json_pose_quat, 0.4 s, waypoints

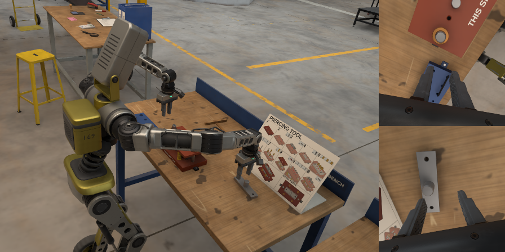R 543 -376 93, -1 0 -100, -100 -5 1, 54. L 412 126 188, 1 -1 -100, -97 -23 -1, 29. Base. Camera -392 -1165 1032, 51 69 -51, 83 -55 10
{"right": {"position": [0.543, -0.376, 0.093], "rotation": [0.002, 0.723, -0.691, -0.002], "gripper": 0.054}, "left": {"position": [0.412, 0.126, 0.188], "rotation": [0.000, 0.784, -0.621, 0.005], "gripper": 0.029}, "base": [0.000, 0.000, 0.000]}

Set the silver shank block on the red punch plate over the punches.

{"right": {"position": [0.573, -0.378, 0.078], "rotation": [0.001, 0.660, -0.751, 0.002]}, "left": {"position": [0.389, 0.268, 0.211], "rotation": [-0.001, 0.830, -0.558, 0.002]}}
